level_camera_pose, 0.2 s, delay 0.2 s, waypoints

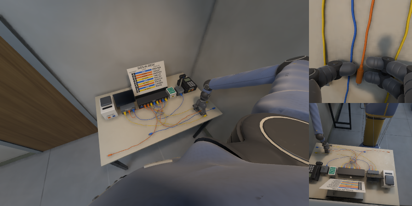R 468 935 598, 8 99 -7, -45 10 89, 14, tips 0 -19 158, 15 18 158, -15 17 160. Base. Camera 938, 0 79 61, 100 0 0
R617734400508599493455510589014t500500500i500500500m500500500 B500500500

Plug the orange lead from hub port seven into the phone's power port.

R617734399508599493455510589003t500504500i500495501m500492500
